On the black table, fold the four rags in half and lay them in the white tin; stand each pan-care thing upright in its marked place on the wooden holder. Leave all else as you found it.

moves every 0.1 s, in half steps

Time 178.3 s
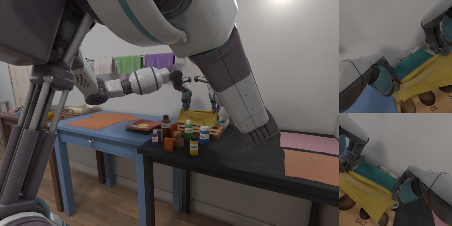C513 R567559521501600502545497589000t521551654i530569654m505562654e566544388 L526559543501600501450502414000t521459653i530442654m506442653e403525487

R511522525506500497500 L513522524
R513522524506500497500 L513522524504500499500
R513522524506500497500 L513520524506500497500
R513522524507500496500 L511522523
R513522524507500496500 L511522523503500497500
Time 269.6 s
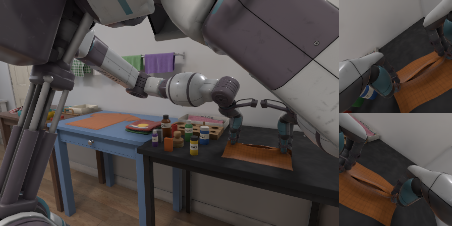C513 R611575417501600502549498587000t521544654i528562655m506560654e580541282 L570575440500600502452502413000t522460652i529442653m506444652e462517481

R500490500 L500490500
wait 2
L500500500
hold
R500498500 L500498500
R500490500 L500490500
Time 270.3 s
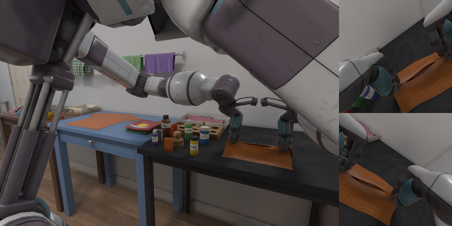C513 R611574417501600502549498587000t521544654i528562655m506560654e581540282 L570574440500600502452502412000t522460652i529442653m506444652e462516481

R500480500 L500480500
R500468503 L500468503
R501458507 L503460506e504476510
R507446516 L507448513e507468513
R513442521 L511440523e506466514
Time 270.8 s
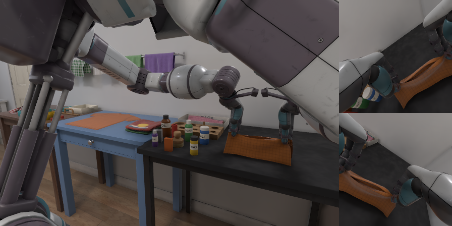C513 R612565419501600502549498587000t521544654i528562655m506560654e584538284 L571565441501600502452502412000t522460652i529442653m506444652e463512483

R517446534 L516446535e503468514
R521454547 L523456545e500470514
R527464555500498500500 L525466554e499472513
R528472559 L527472558500498500500e500476511
R530476561 L528476559e499478510
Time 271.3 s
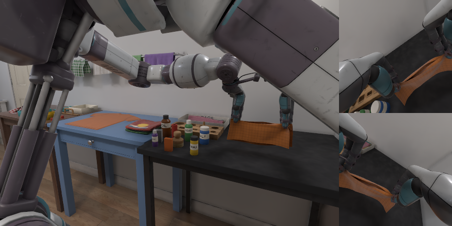C513 R618553431501600502548498588000t521544654i528562655m506560654e592537300 L577553453500600502452502412000t522460652i529442653m506444652e464504486

R530480561500498500500 L530480558e500480508
R530482561 L528482559499498499500e500480508
R527486564 L527486561e500482506
R527488566 L527490564e500484506
R524492566501498499500 L523492565
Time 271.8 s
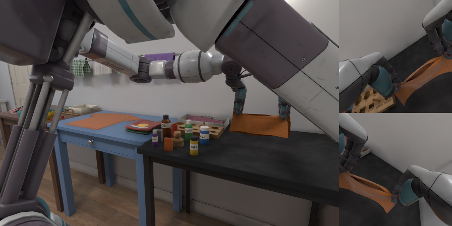C513 R625549448500600502547499588000t521544654i528562655m506560654e596537319 L584549469500600501453501412000t522460652i529442653m506444652e464499488

R518496566 L517496565500498500500
R514492568 L514492568
R508494571 L510494566e489486508
R503496571500498500500 L503498568e483486511
R492496568 L492498568501498499500e475490514
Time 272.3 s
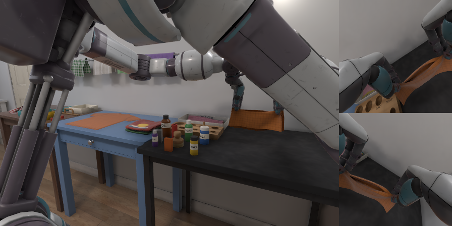C513 R629548466500600501546499589000t521544654i528562655m506560654e596536338 L587548487500600501454501411000t522460652i529442653m506444652e463495490

R480498565 L479500564e466496517
R466500557 L463498557e455498520
R453498550 L453498550e445498521
R445498544 L445500544e441500523
R442500541501500499500 L442502541e439500521
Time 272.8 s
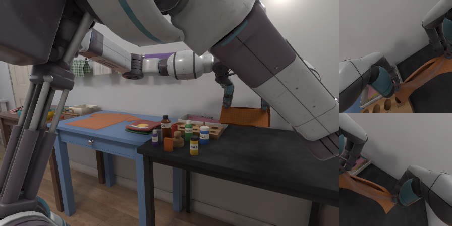C513 R619548481500600501545499589000t521544654i528562655m506560654e593537352 L578548501500600502455502411000t522460652i529442653m506444652e451495495

R442502538501500499500 L442502541e438498520
R443500540 L443498540e438496517
R442502538 L442502538e438498514
R441500537 L441502537e438498514
R439500535 L441502537e436498513
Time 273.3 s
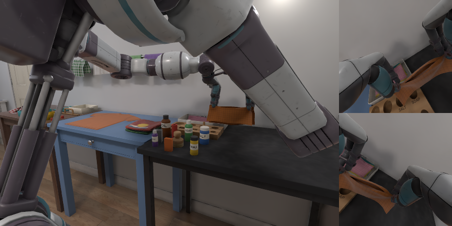C513 R605548490501600502545498589000t521544654i528562655m506560654e587539362 L564548511500600502455502411000t522460652i529442653m506444652e435494499

R439504535 L441502537e436498510
R441500537 L441500537e438494508
R439502535 L439502535e436494507
R439506535 L439506535e435496506
R439504535 L439504535e438496503
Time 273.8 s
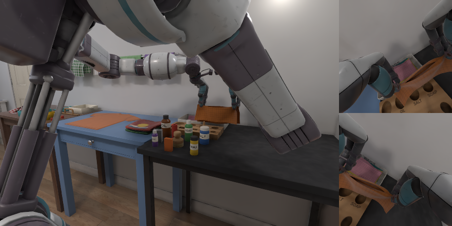C513 R588549500500600502545498589000t521544654i528562655m506560654e581541371 L546549521500600502455502411000t522460652i529442653m506444652e418493502

R439504535 L439504535e439496501
R438506534 L439506535e438496500
R439508533 L439508535e439496499
R441506534 L442506533e441494497
R449506528 L448506527e448494496
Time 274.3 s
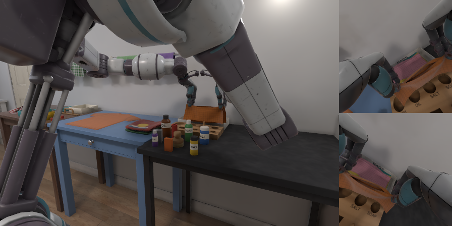C513 R572550509500600502545498589000t521544654i528562655m506560654e573543381 L530550530500600502455502411000t522460652i529442653m506444652e402492501

R455506523 L455506523e456496496
R467504516 L467504518e467498496
R477502511 L479502513e477498497
R490500507 L490500507
hold
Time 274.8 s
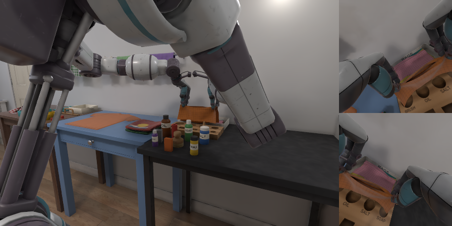C513 R564551513501600502545498589000t521544654i528562655m506560654e569543385 L522551535500600502455502411000t522460652i529442653m506444652e395491501

hold
R500500500 L500500500
hold
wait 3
R503504503 L503502503
R504506507 L504506507
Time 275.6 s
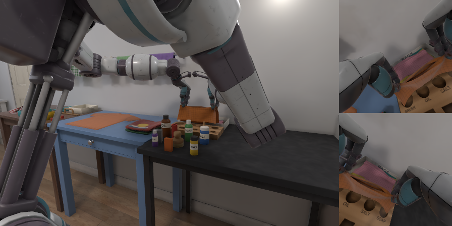C513 R564551514500600502545498589000t521544654i528562655m506560654e569543385 L522551535500600502455502411000t522460652i529442653m506444652e395491501

R504510513501500499500 L506512511501500499500
R504514516 L506516517
R507520518501500499500 L508520520501500499500
R511520523504500499500 L510520521503500497500
R513522524 L510522524
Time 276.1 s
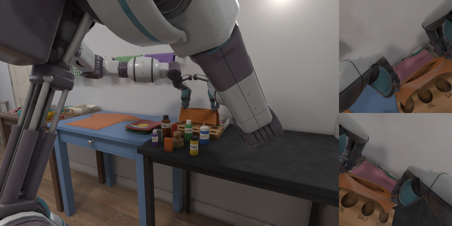C513 R566556518501600503545497589000t521544654i528562655m506560654e568543387 L524555539501600503455503411000t522460652i529442653m506444652e397494500

R513522524504500499500 L510522524504500499500
R511522525506500497500 L511522525506500497500
R510522524506500497500 L513522524506500497500
R510522524506500497500 L513522524506500497500e511506500
R513520524506500497500 L511522523506500497500
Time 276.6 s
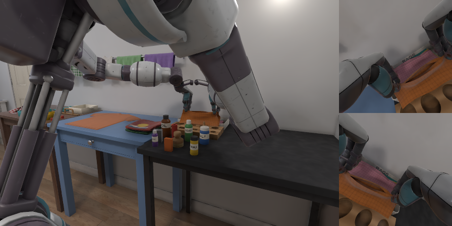C513 R569561525503600507545492589000t521544654i528562655m506560654e566543389 L527561546503600507455507411000t522460652i529442653m506444652e400496500

R513522524506500497500 L511522523507500496500
R513522524508500497500 L513522524507500496500
R511522523510502496500 L513524524507500496500
R513522521508502494500 L513522524507500496500
R513520524508500494500 L513520524508500494500
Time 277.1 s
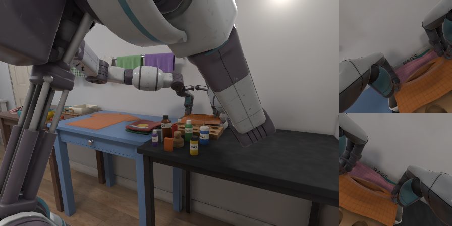C513 R572567531506599513545486588000t521544654i528562655m506560654e564544390 L531567553506599513455514412000t522460652i529442653m506444652e403500499

R513520527510498496500 L513518524510500496500
R513520527510500496500 L511520525510500496500
R513518527510500496500 L514518525511500494500e511510497
R513514527511500494500 L513516527511500494500
R514514525511500494500 L513512527511500494500
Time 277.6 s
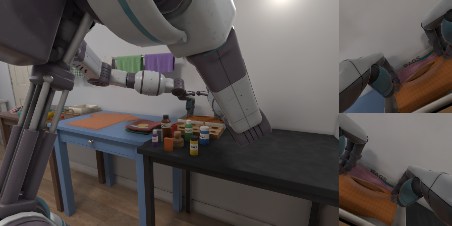C513 R576572539510597521544477587000t521544654i528562655m506560654e562544391 L535572560510597521456523413000t522460652i529442653m506444652e407503498

R513514524511500494500 L513512527510500493500
R513512524511500494500 L513512524510500493500
R510510521510500496500 L511512520510500496500
R508508517507500496500 L508510517508500497500
R506504514507500496500 L506504514507500496500
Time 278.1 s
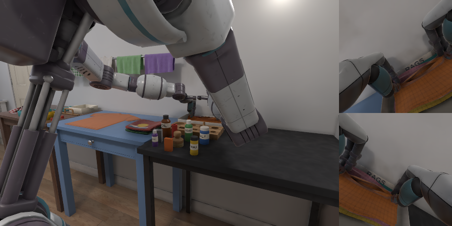C513 R579575545514595529543468584000t521544654i528562655m506560654e560545393 L538575566514595529457532416000t522460652i529442653m506444652e410507497

R504502510506500497500 L504502510
hold
R501500501
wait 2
R501500501i501486495 L501502501i500509497
R503502506t502516495i501492497m500500499 L503502506t500491498i500503499m500496501
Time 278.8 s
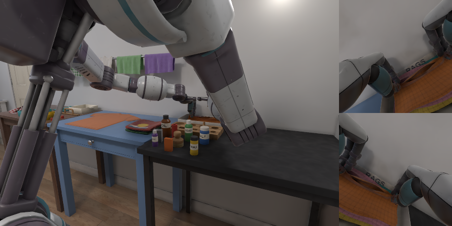C513 R580575546515594531543466584000t521544654i528562655m506560654e559545393 L538575567515594530457534416000t522460652i529442653m506444652e410508497

R504502507t501504498i501505500m500509500 L504502507t500497500i500490501m500486502
R503502506t500497499i499513501m500516501 L504502507t499500501i500489500m500483502
R503502503t500494500i499511500m500515501 Lt500502502i500483502m500486502
Ri500511499 Li500488501m500491501
R500500500t500497500i500504499m500502500
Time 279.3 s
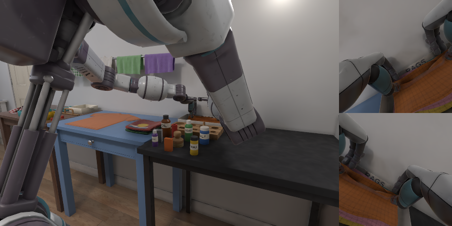C513 R581576548515594531543466584015t522540653i530575655m506577655e559544394 L539575569515594530457534416014t521460653i529425655m506426654e411508497

Li500499500
hold
hold
R501492501 L501492501501500499500
R501484501501500499500e508494500 L501484501
R503472503e510490501 L501474504503500500500
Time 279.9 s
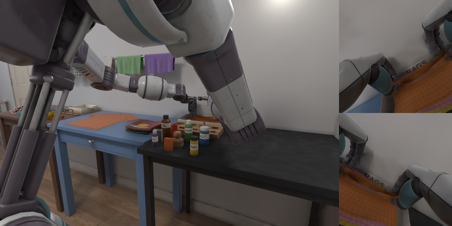C513 R581574548516594531543465583016t522540653i530577654m506576654e560544394 L539574569516594531457535417016t522460654i529424655m506424654e411508497

R501466501e508490503 L501466501
R499456499499500501500e510486507 L501454499497500500500e494470511
R497450494493500504500e516480510 L497448494492500503500
R493444490490500504500 L493444490489500506500
R490448482489500506500 L490448482487500507500
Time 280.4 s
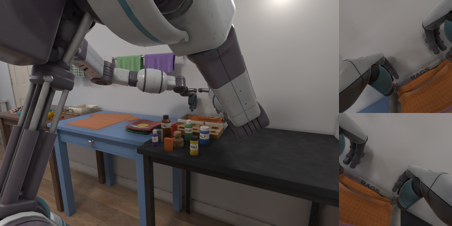C513 R580562547514595528543468584016t522540653i530576654m506576654e563539396 L539562568514595528457531415016t522460654i529424655m506423654e410501499

R486454475487500507500 L487454476487500507500
R484454470487500507500 L486456469487500507500
R483460466487500507500 L482462465487500507500e483468508
R483468460487500507500 L480466463489500506500e482470507
R480472458486500506500 L479472459487500507500
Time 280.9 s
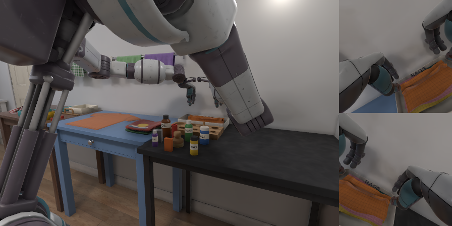C513 R576552538508598518545480587016t522540653i530576654m506576654e566537396 L534551560509598518456520413016t522460654i529424655m506423654e405493501

R479478456486500506500 L480476458487500507500
R480482463489500506500 L480480463489500506500
R484488467490500504500 L483488469492500506500
R487492476493500504500 L487492476493500504500
R492496483494500503500e508496497 L492496483494500503500
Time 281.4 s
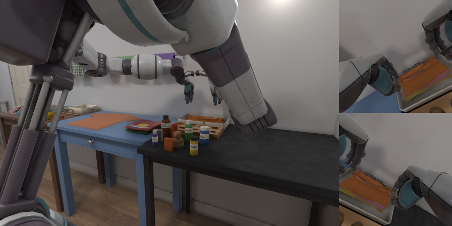C513 R571547529505599510545489589016t522540653i530576654m506576654e567538394 L530547550505599510455511411016t522460654i529424655m506423654e401491502

R497498492 L494498492
R500498497
L500500500
hold
B499500500
B491503500
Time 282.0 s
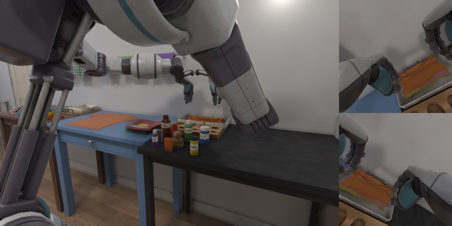C513 R570547527504600508545491589016t522540653i530576654m506576654e568537393 L529547549504600508455509411016t522460654i529424655m506423654e400490502

B476508500
B462513500
B454515500
B456514501
B467511501
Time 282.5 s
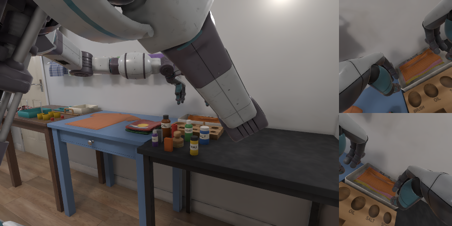C513 R554546515504600509545490589016t522540653i530576654m506576654e553537382 L512546536504600508455509411016t522460654i529424655m506423654e385490490

B484506500
hold
hold
hold
hold
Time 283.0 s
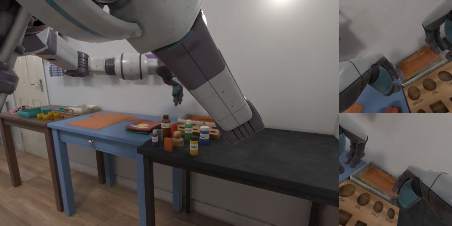C513 R553548514504600508545491589016t522540653i530576654m506576654e550537379 L511548535503600508455508411016t522460654i529424655m506423654e382490487

hold
hold
hold
hold
hold
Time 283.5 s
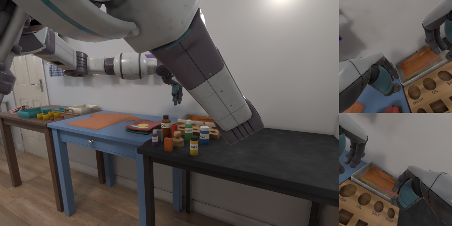C513 R552547513504600508545491589016t522540653i530576654m506576654e550537379 L510547534504600508455509411016t522460654i529424655m506423654e382490487

hold
R490498490500498500500t500497500i500503500m500503500 L487498501t500501499i500498499m500499500
R479498482t500494500i500506500m500507500 L476498504500502500500t500505499i500495499m500495500
R466498472497496500500t500493500i500507500m500507500 L462498507t500508500i500491500m500492500
R456494465497494500500 L452494506497504500500t500511500i500490500m500490500
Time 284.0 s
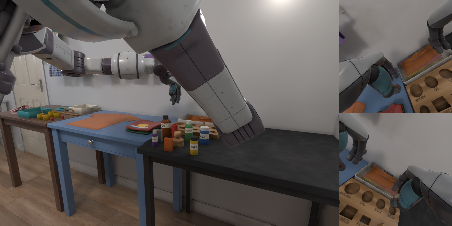C513 R548547510504600508544491590027t522534653i530582654m506582654e550539377 L506546535504600508454509412025t522464653i529419654m506419654e377490487

R445496453496492501500 L434494507497506500500t500511500i500489500m500489500
R435496443496490501500 L424492506499506501500t500512500i500489500m500489500e425482487
R429496441496490501500 L419494504499506501500t500511500i500489500m500490500e422478484
R429498441496490501500 L419492501497506500500m500493500
R431500442494490503500 L418496500497506500500i500497500
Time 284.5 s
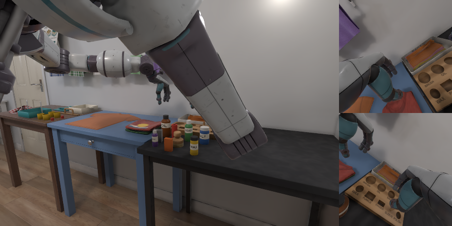C513 R531545495503600506536493593031t522532653i530584654m506584654e548546370 L486545536503600507449508414058t522481653i530402654m506403654e358486483

R429500443494490503500e496520479 L419496499496506501500
R429500443496490501500 L421496497496508501500
R429502443496488501500 L419500493496508501500
R428502445496488501500 L419500490499508501500
R425506445494488503500 L419500487499508501500e429474466
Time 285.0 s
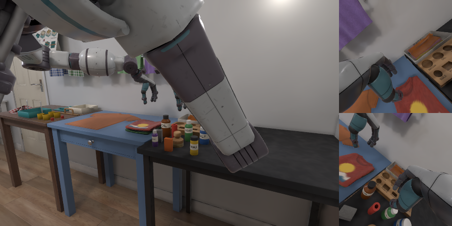C513 R512546480501600504527496596031t522532653i530584654m506584654e546551364 L465544534503600505443506418060t522482653i530402654m506402654e339482475

R425508445496488501500 L421502486496508501500
R426512446496488501500 L422500482496506501500
R428516448496488501500e484516484 L422502479496506501500
R428518448496488501500 L422502476497508503500
R429526449496490501500 L425502473497508503500
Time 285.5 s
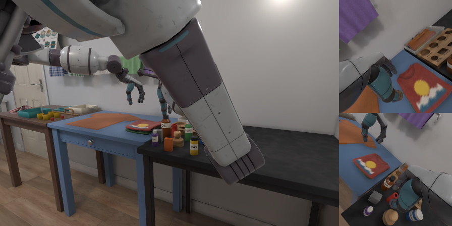C513 R495548467500600502517498598031t522532653i530584654m506584654e541557359 L446544530502600503439503421060t522482653i530402654m506402654e321475465

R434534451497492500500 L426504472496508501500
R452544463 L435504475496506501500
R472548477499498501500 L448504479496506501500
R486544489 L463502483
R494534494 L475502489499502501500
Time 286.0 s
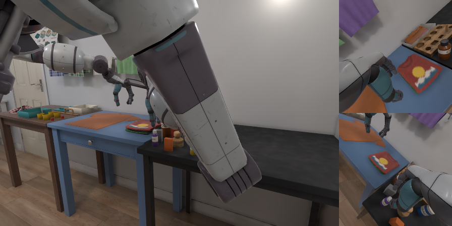C513 R481558458500600500512500599031t522532653i530584654m506584654e537563351 L429545523501600501434501425060t522482653i530402654m506402654e309470454

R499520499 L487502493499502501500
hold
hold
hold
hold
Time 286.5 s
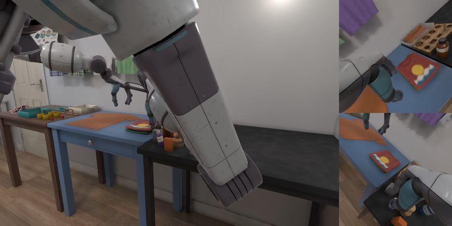C513 R481562457500600500512500599031t522532653i530584654m506584654e536564349 L427545522500600500433500426060t522482653i530402654m506402654e308470453

hold
hold
hold
R500500506t500497500i500503500m500504500
R501500510t500495500i500505500m500505500
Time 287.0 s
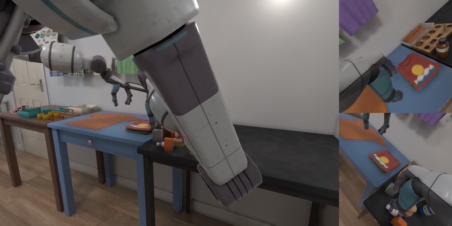C513 R481562457500600500512500599033t522532653i530585654m506584654e536564350 L427545522500600500433500426060t522482653i530402654m506402654e308470453

R501500518
R503500523499502499500
R504502530
R503504534500502500500e500492523
R504508535
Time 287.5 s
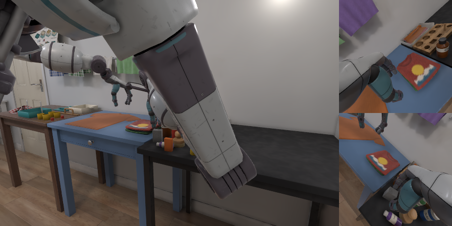C513 R482563465500600499514501599041t521528653i530589654m506589654e535562355 L427545522500600500433500426060t522482653i530402654m506402654e308470453

R504512535
R504518533
R504522527
R501530516
R501534507
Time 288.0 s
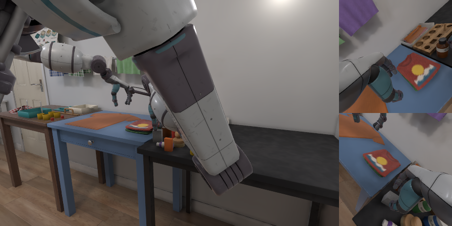C513 R483569471500600499514501599041t521528653i530589654m506589654e534562357 L427545522500600500433500426060t522482653i530402654m506402654e308470453

R501532501
R501526499
R499520499
R500514500
hold
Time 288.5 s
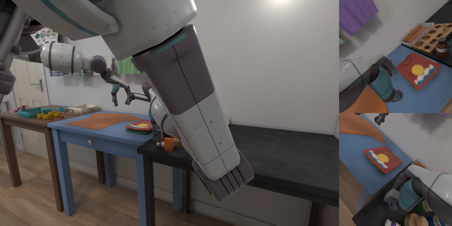C513 R483574471500600499514500599041t521528653i530589654m506589654e533563354 L427545522500600500433500426060t522482653i530402654m506402654e308470453

R500502500
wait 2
Rt500504500i500498500m500496500
Rt500506500i500496500m500495500
Rm500495500
Rt500504500i500496500m500495500
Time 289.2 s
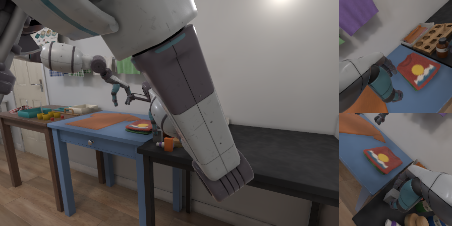C513 R483574471500600500514500599032t522532653i530586654m506584655e533564354 L427545522500600500433500426060t522482653i530402654m506402654e308470453

Rt500504500i500496500m500495500
Ri500496500m500495500
Rt500498500i500496500m500500499
Rt500501499i500501500m500499499
Rt500508498i500497499m500497499
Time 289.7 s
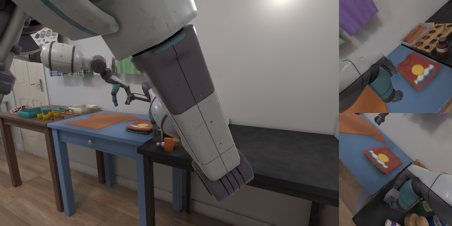C513 R483574472500600500514500599029t522532653i530581655m506581654e533564354 L427545522500600500433500426060t522482653i530402654m506402654e308470453

Rt501516496i500494498m500495499
Rt501519495i500490497m500493498
Rt501517496
Rt501516496
hold
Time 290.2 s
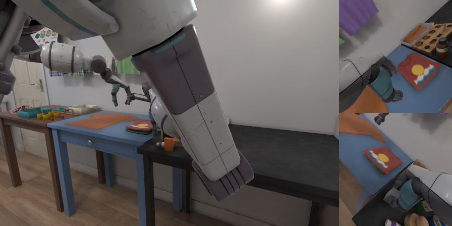C513 R483574471500600500514500599025t522536653i530581654m506580654e533564354 L427545522500600500433500426060t522482653i530402654m506402654e308470453

hold
hold
R500490500
R500476500
R500462500
R500452500
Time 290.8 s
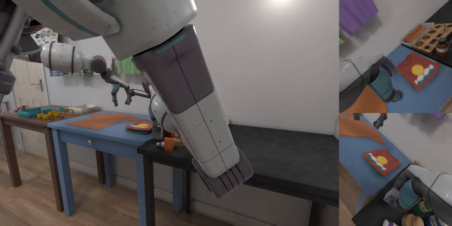C513 R483569472500600500514500599025t522536653i530581654m506580654e534563356 L427545522500600500433500426060t522482653i530402654m506402654e308470453

R501438501e521472535
R506426503e544452547
R514424508500504500500e541450549
R523428514500508500500e525460545
R531434523500512500500e534450545
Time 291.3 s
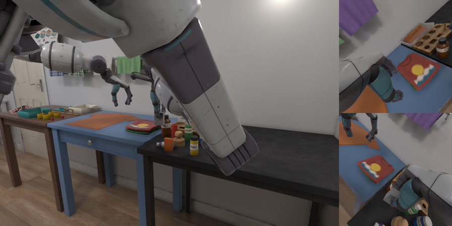C513 R486552473500600500517500599025t522536653i530581654m506580654e541553366 L427545522500600500433500426060t522482653i530402654m506402654e308470453

R538440533500514500500e538444544
R547454541500514500500e525456537
R550468549500514500500e510472533
R551480554501516499500e514468528
R552484558503516500500e531452528
